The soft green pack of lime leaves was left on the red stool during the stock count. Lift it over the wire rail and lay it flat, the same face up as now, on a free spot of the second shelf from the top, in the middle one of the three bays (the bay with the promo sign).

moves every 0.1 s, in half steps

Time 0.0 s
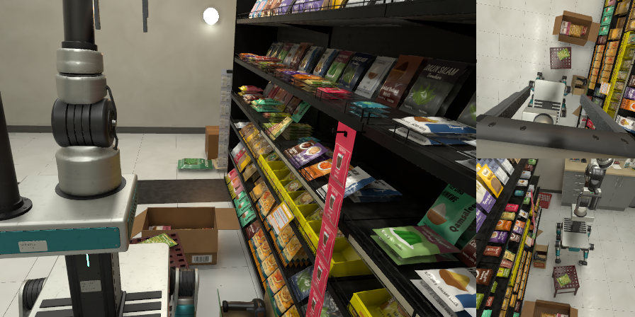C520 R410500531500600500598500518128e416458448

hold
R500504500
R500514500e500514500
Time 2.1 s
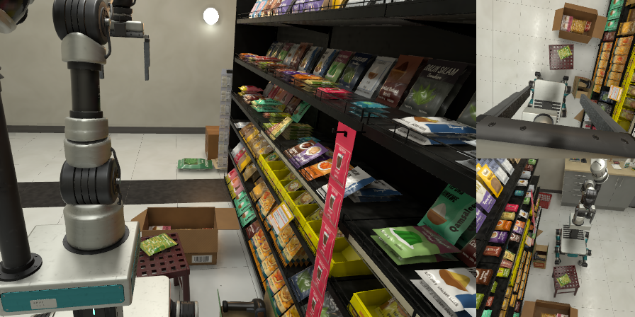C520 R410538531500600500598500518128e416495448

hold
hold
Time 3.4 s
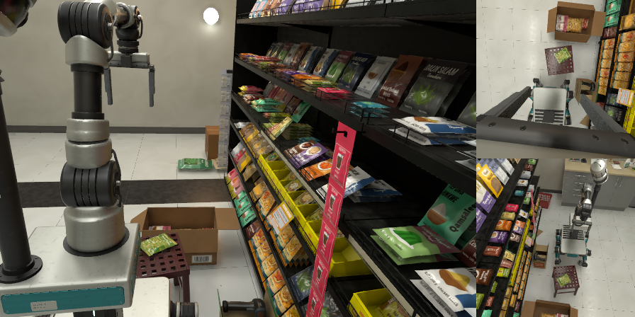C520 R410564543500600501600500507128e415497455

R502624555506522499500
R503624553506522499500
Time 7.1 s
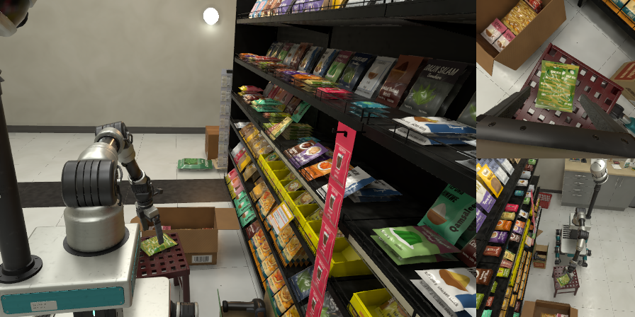C520 R415726588513598512569500428128e400586525

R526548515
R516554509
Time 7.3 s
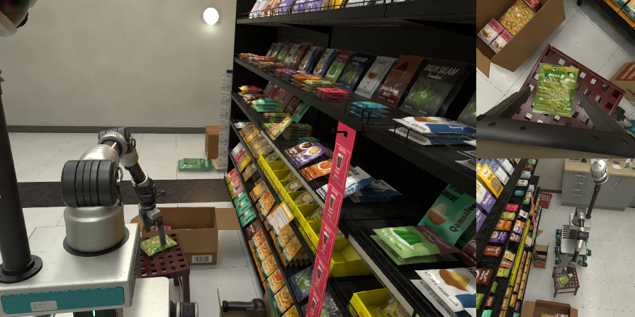C520 R417729589513599511568500427128e402591525

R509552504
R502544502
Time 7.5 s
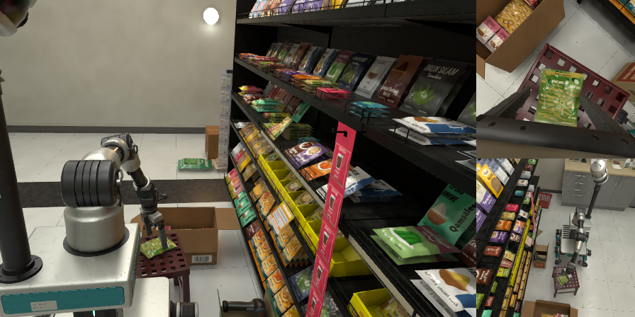C520 R418734590513599511568500427128e403596525

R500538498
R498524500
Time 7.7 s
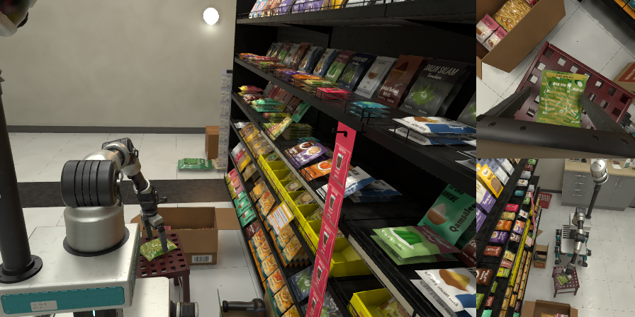C520 R418737590513599511568500427128e403600525

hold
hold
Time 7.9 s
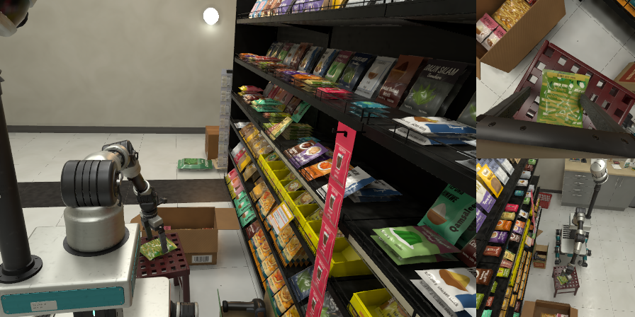C520 R418738590513599511568499427128e403602524

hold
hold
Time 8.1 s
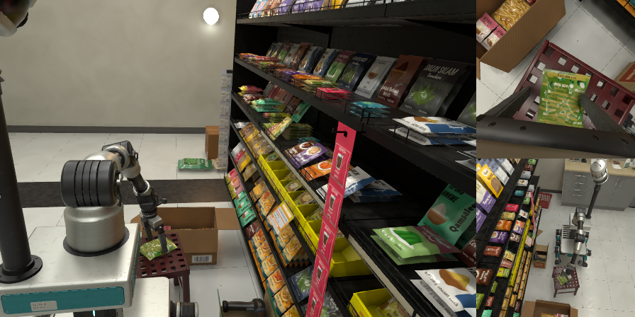C520 R418739590513599511568499427128e403602524

R500490500
R500476498
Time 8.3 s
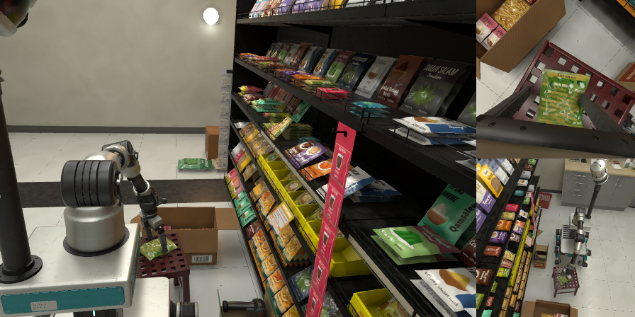C520 R418738590513599511568499427128e403602524

R500454498
R501438494
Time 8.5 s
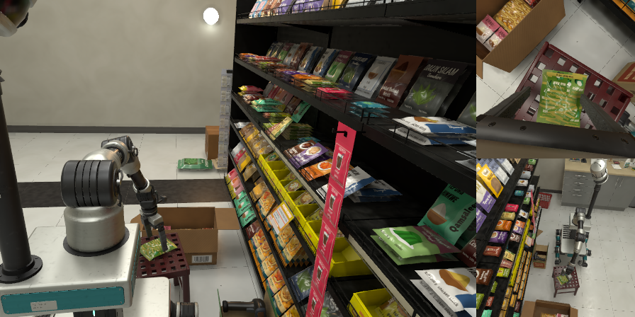C520 R418734589513599512568500427128e403598525

R498438480502496502500
R496448462500492500500
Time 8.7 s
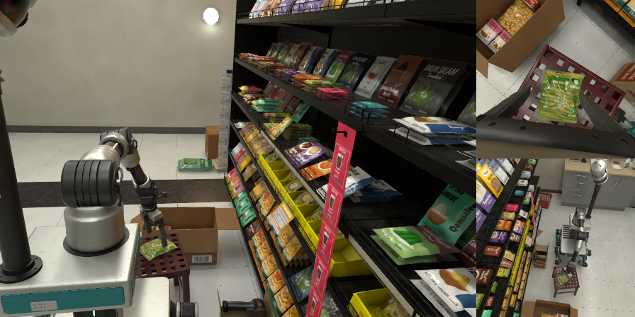C520 R418728588512598512569501428128e402591526

R495466456500492500500
R496478464500494500500
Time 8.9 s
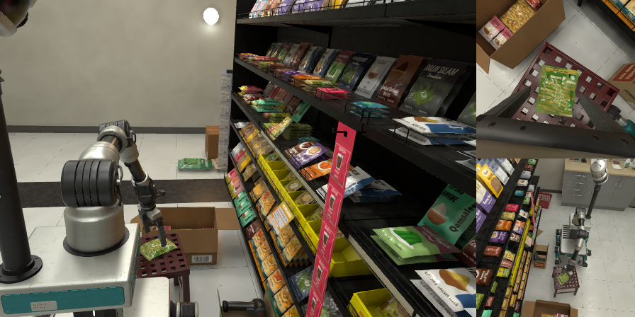C520 R418725584512598513571501430128e402584526

R497490476
hold
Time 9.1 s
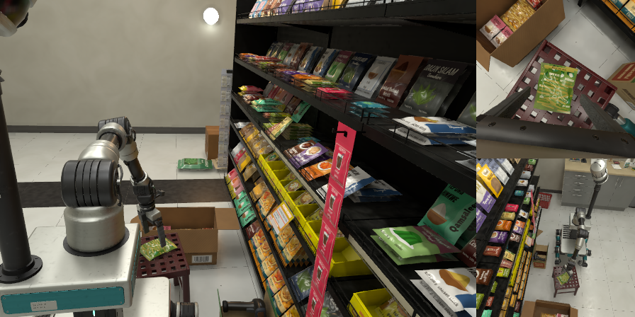C520 R417725582512598513572501430128e401581525

hold
hold
hold
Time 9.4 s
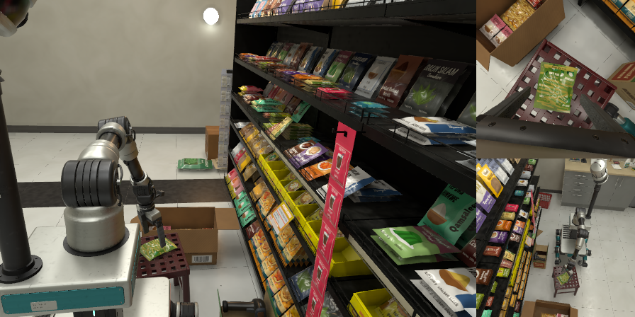C520 R417725582512598513572501430128e401580525

hold
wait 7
R506510507
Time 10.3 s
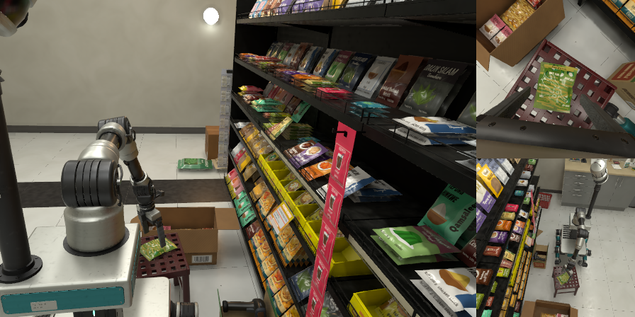C520 R417725582512598513572501430128e401581525

R511524512500502498500
R513542512500504498500
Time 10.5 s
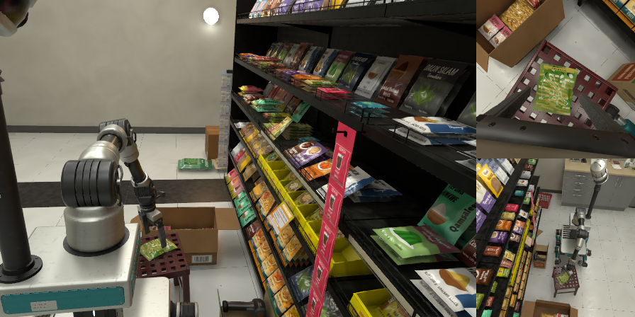C520 R418726583512598513571501430128e402583526

R510552508
R507552505
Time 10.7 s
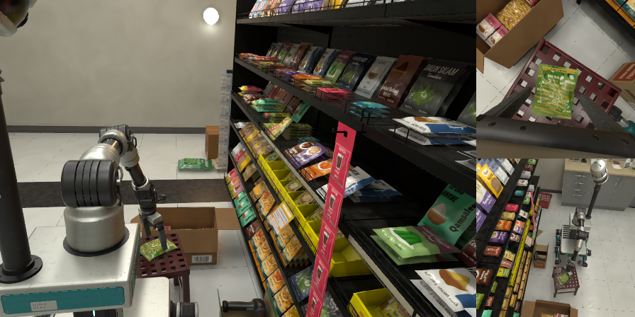C520 R419732584513598512570500429128e402588526

R505548503
R500540502500500500500
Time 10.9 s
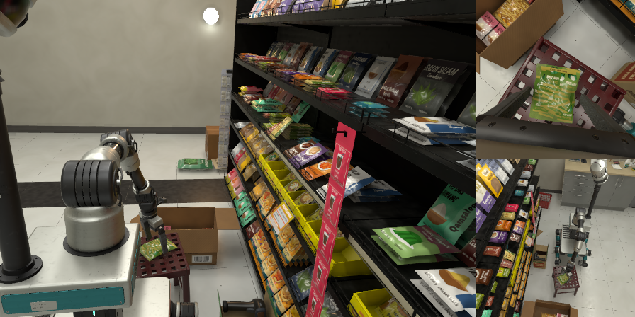C520 R419736584513598512570500429128e403592526

R500534500
R500522500
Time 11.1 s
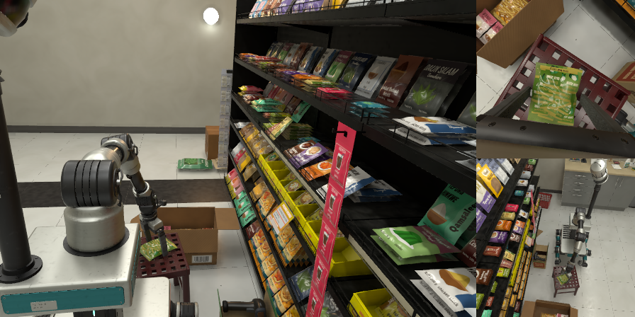C520 R419738584513598512570500429128e403596525

hold
hold
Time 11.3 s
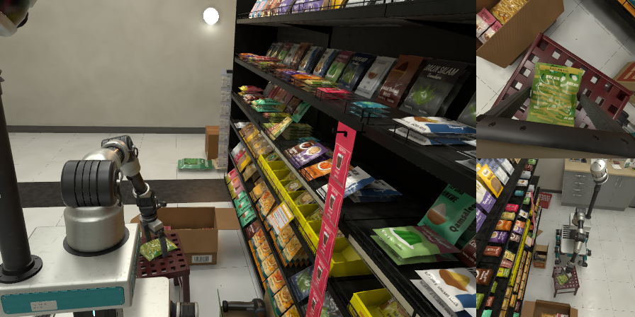C520 R419739584513598512570500429128e403597525

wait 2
R500498500500500500492
hold
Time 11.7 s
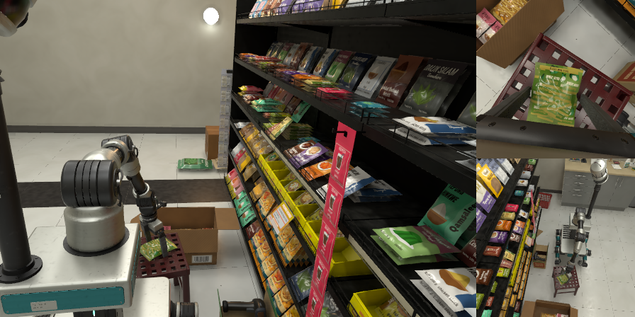C520 R419739584513598512570500429128e403597525

R500500500500500500492
hold
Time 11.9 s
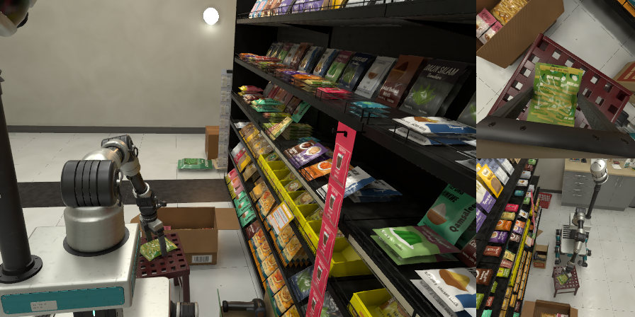C520 R419739584513598512570500429112e403597525

R500502500500500500492
R500500500
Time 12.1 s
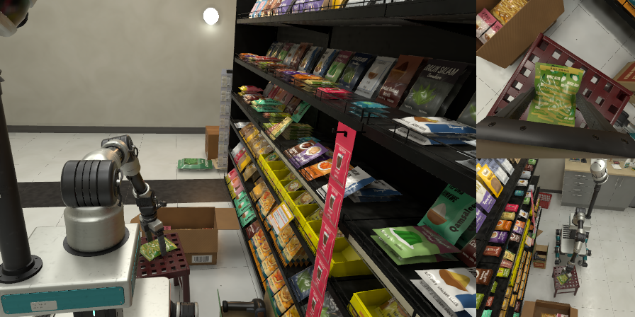C520 R419739584513598512570500429105e403597525

R500500500500500500492
hold
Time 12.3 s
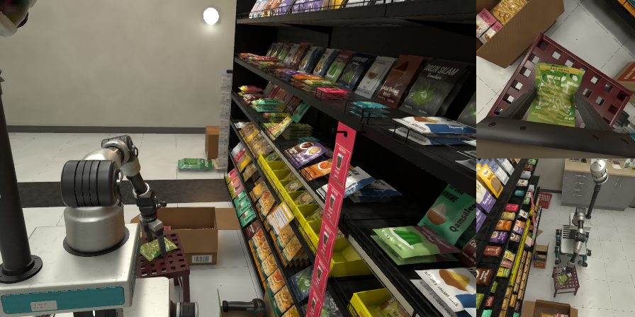C520 R419739584513598512570500429097e403597525

R500500500500500500492
hold
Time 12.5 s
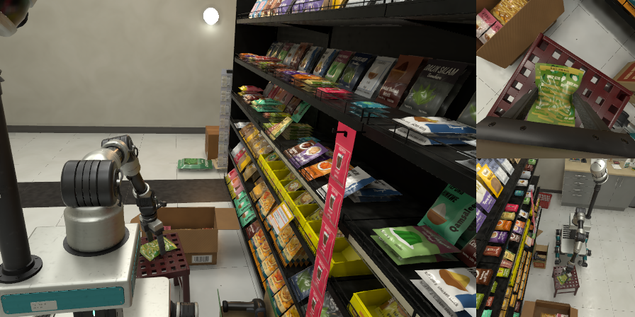C520 R419739584513598512570500429089e403597525

R500500500500500500492
hold
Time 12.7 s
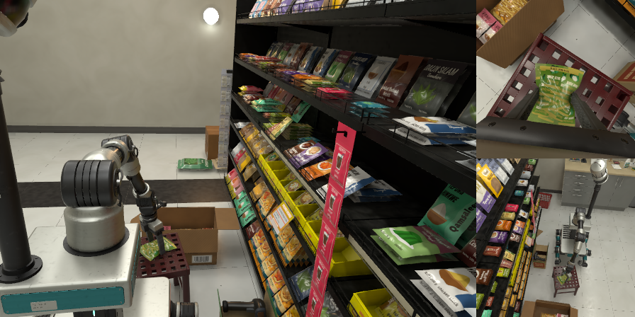C520 R419739584513598512570500429082e403597525

R500500500500500500492
hold
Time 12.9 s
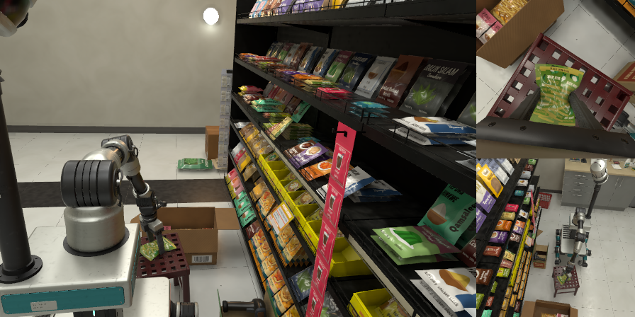C520 R419739584513598512570500429075e403597525

R500500500500500500492
hold
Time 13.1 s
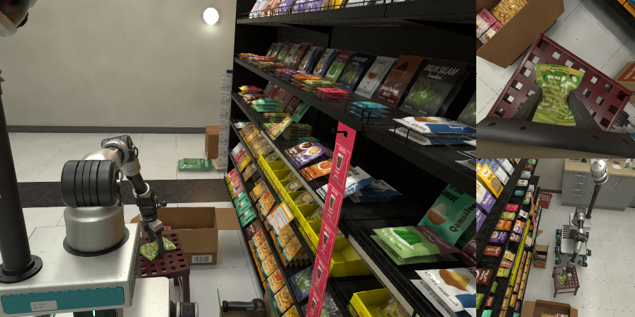C520 R419739584513598512570500429067e403597525

R500500500500500500492
hold
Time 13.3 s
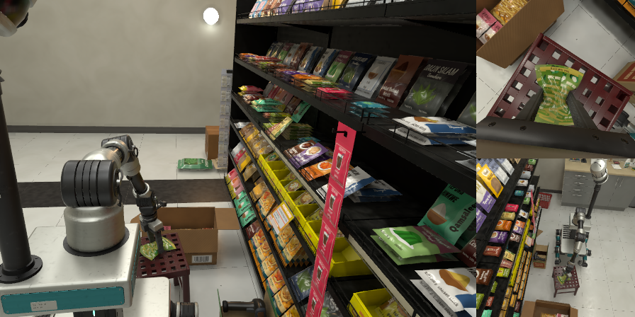C520 R419739584513598512570500429060e403597525

R500500500500500500492
hold
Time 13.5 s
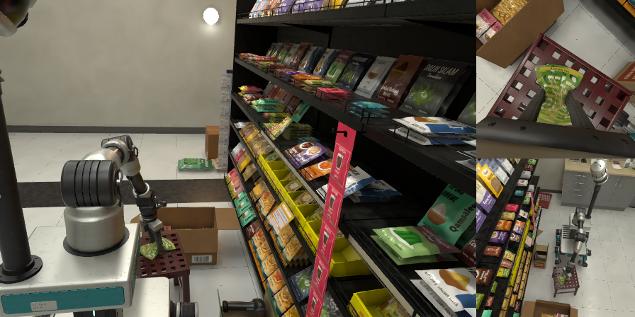C520 R419739584513598512570500429053e403597525

R500500500500500500492
hold
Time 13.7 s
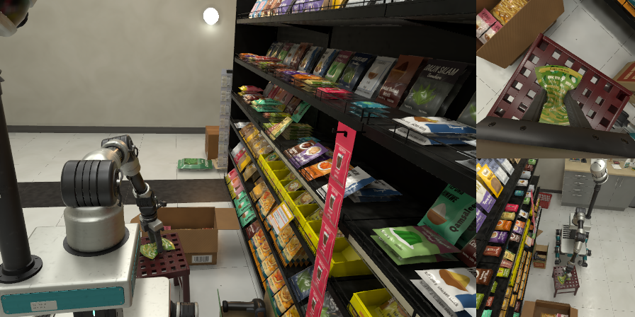C520 R419739584513598512570500429046e403597525

R500500500500500500492
hold
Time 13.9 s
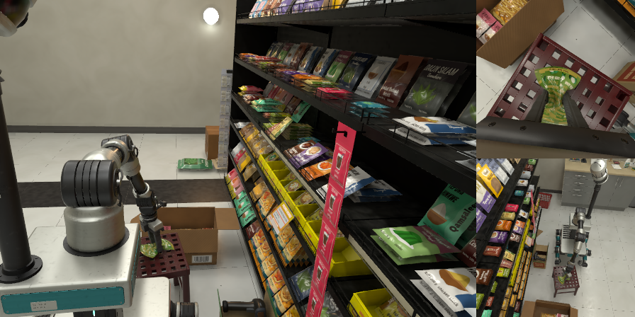C520 R419739584513598512570500429039e403597525

R500500500500500500493
hold
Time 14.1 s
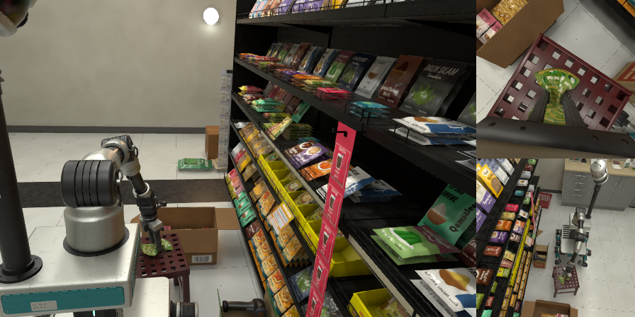C520 R419739584513598512570500429033e403597525

hold
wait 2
R500500500
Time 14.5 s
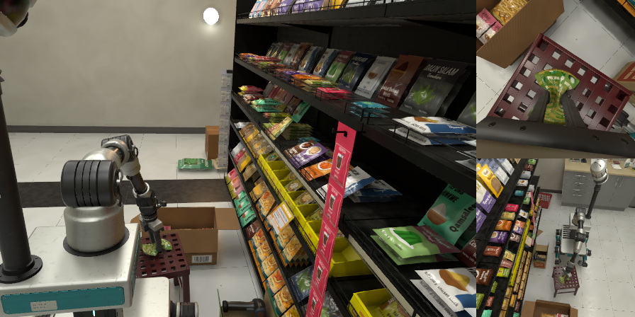C520 R419739584513598512570500429033e403597525

R500496500
R500486500
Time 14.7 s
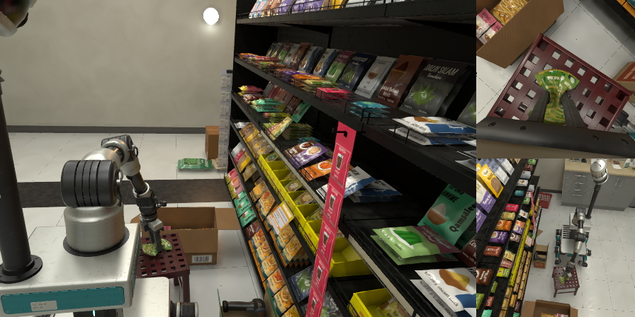C520 R419739584513598512570500429033e403597525

R500474500
R500460500
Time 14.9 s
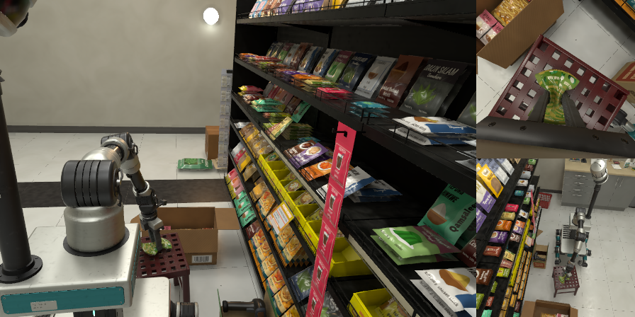C520 R419736584513598512570500429033e403595525

R500450500
R500446500
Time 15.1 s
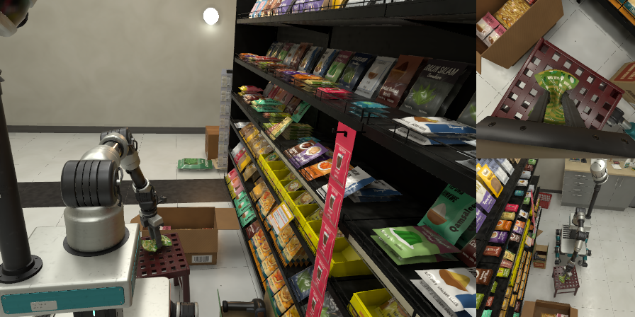C520 R419732584513598512570500429033e403591526

R500450500
R500460500
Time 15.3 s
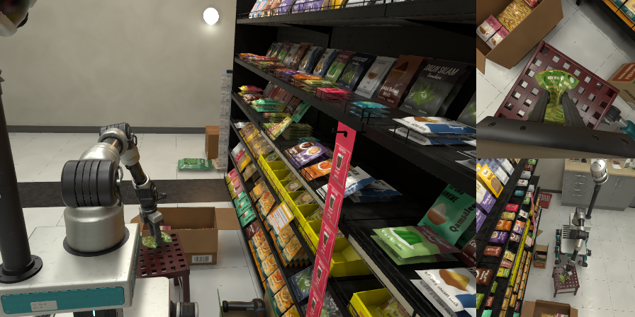C520 R419728584513598512570500429033e402586526

R500472500
hold
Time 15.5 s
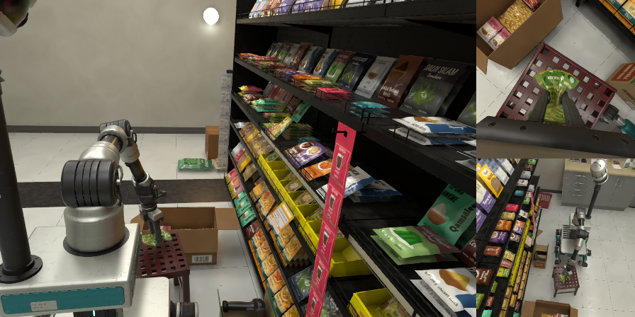C520 R419726584512598512570500429033e402583526

R500494500
hold
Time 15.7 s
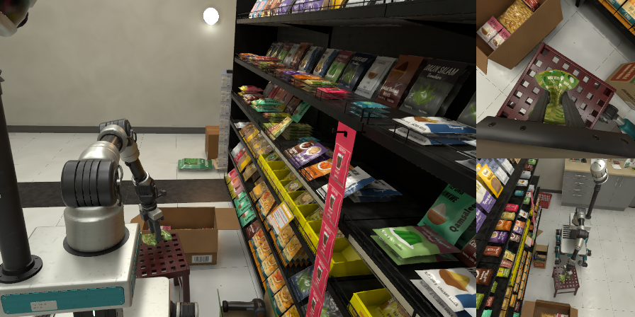C520 R419725584513598512570500429033e402583526

hold
hold
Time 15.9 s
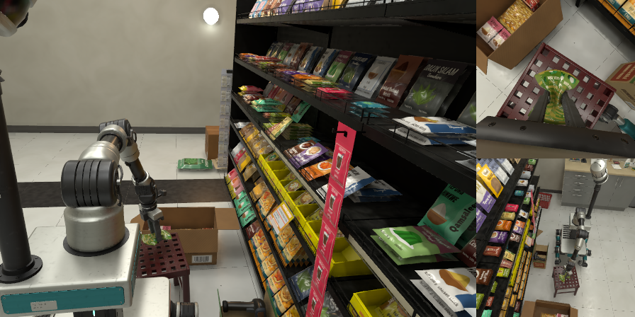C520 R419725584513598512570500429033e402583526

hold
hold
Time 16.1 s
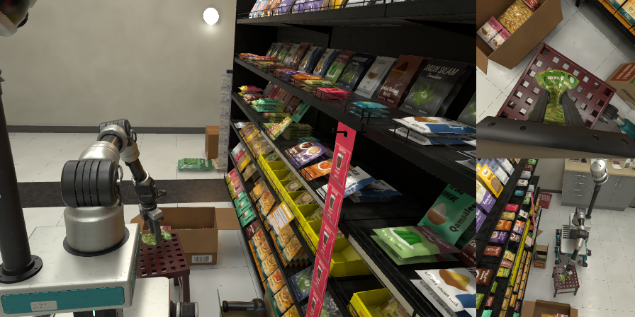C520 R419725584513598512570500429033e402583526

hold
hold
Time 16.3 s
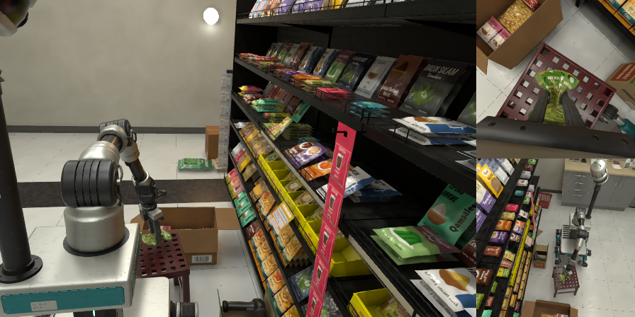C520 R419725584513598512570500429033e402583526

hold
hold
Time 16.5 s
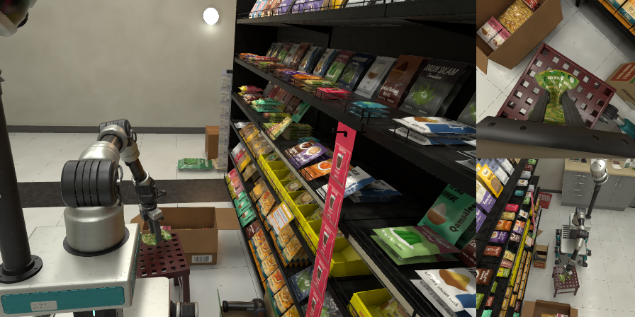C520 R419725584513598512570500429033e402583526

hold
hold
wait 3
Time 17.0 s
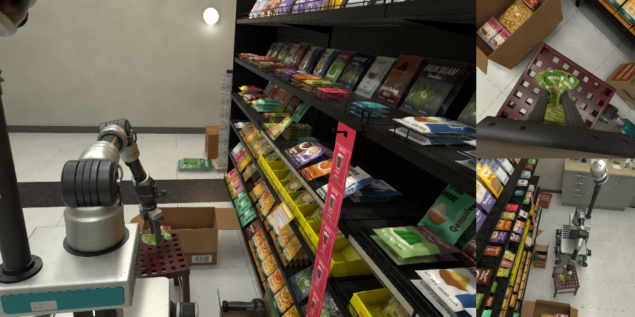C520 R419725584513598512570500429033e402583526

hold
hold
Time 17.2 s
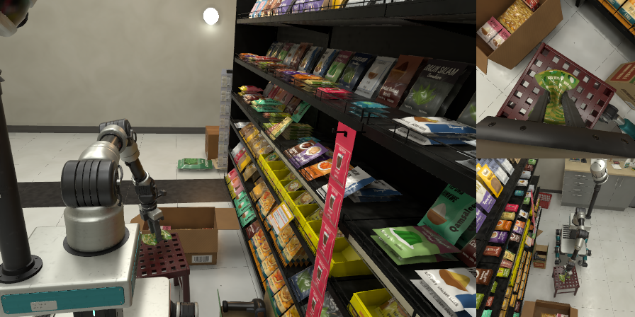C520 R419725584513598512570500429033e402583526

hold
hold
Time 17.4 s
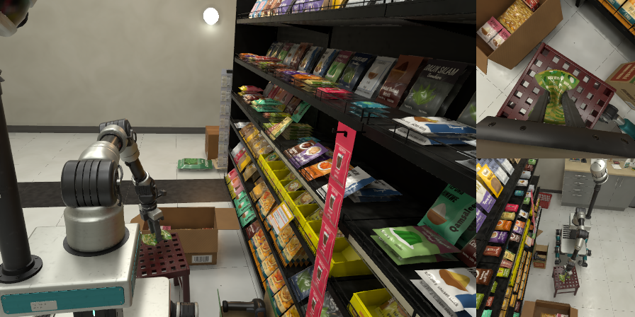C520 R419725584513598512570500429033e402583526

hold
hold
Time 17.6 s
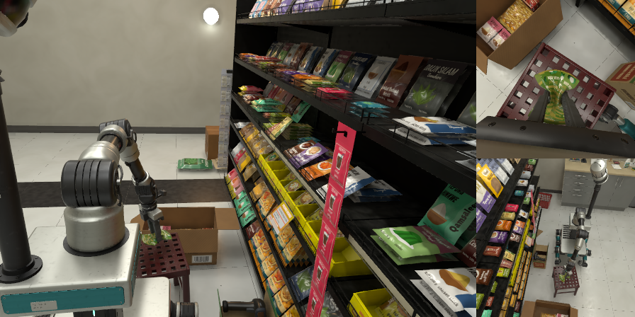C520 R419725584513598512570500429033e402583526

hold
hold
